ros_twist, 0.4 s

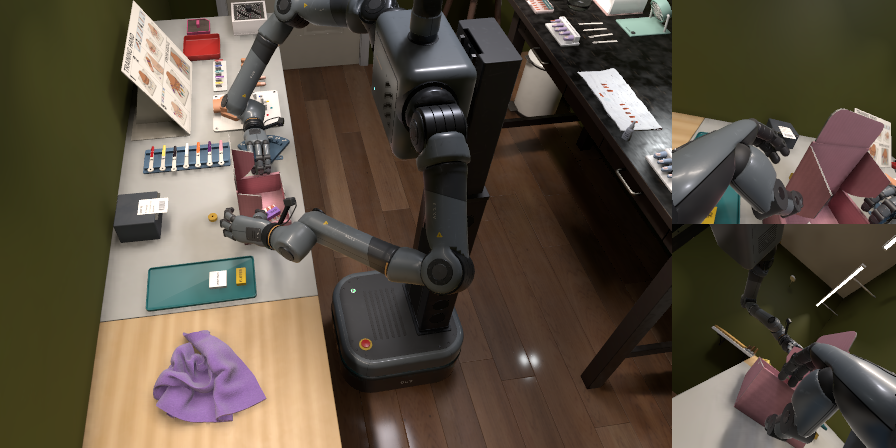R 429 -154 59, 0 73 -68, 0 68 73, 50, tips 17 14 123, 27 80 125, 6 81 125, -16 80 121. L 495 97 153, 5 -87 -49, -100 -1 -8, 50, tips 17 -13 123, 27 -80 125, 6 -80 124, -16 -80 121. Base. Camera 436 1072 1218, -12 -64 -76, -99 17 1

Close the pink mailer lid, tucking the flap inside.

right_twist: {linear: {x: 0.000, y: 0.000, z: 0.000}, angular: {x: 0.00, y: 0.00, z: 0.00}}
right_gripper: {position: 0.035}
right_thumb: {thumb_x: 0.000, thumb_y: 0.000, thumb_z: 0.000}
right_index: {index_x: 0.000, index_y: 0.003, index_z: -0.003}
right_middle: {middle_x: 0.000, middle_y: 0.000, middle_z: 0.000}
right_ring: {ring_x: 0.000, ring_y: 0.000, ring_z: 0.000}
left_twist: {linear: {x: 0.024, y: -0.001, z: 0.029}, angular: {x: 0.11, y: -0.03, z: -0.05}}
left_gripper: {position: 0.041}
left_thumb: {thumb_x: 0.000, thumb_y: -0.014, thumb_z: -0.001}
left_index: {index_x: 0.000, index_y: 0.012, index_z: 0.001}
left_middle: {middle_x: 0.000, middle_y: 0.013, middle_z: 0.000}
left_ring: {ring_x: 0.001, ring_y: 0.013, ring_z: 0.000}
cmd_vel: {linear: {x: 0.000, y: 0.000}, angular: {z: 0.000}}
